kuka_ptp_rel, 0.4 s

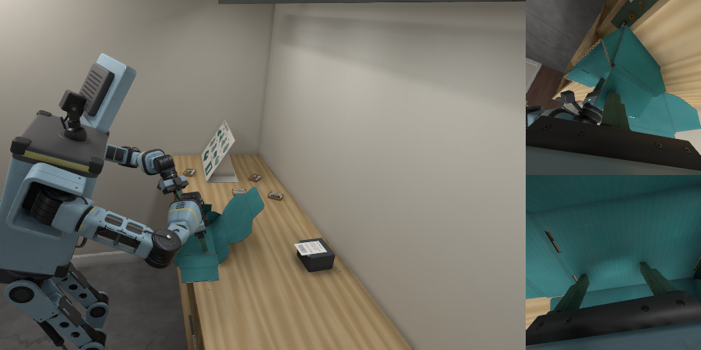R joints 83 18 -78 92 51 -89 71, 521 -49 867, 26 0 -97, 1 100 0, 90. L joints 66 47 -54 125 63 -59 5, 457 87 979, 36 -65 -67, 87 49 0, 0. Torso joints 460. Base. Camera 283 -1270 1754, 33 85 -41, 94 -32 10

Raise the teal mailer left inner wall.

R: PTP_REL {A1 -0.04, A2 -0.07, A3 -0.04, A4 -0.06, A5 -0.03, A6 0.00, A7 0.02}
R: GRIP(90.5)
L: PTP_REL {A1 -0.32, A2 2.76, A3 1.13, A4 0.37, A5 2.79, A6 0.99, A7 -1.99}
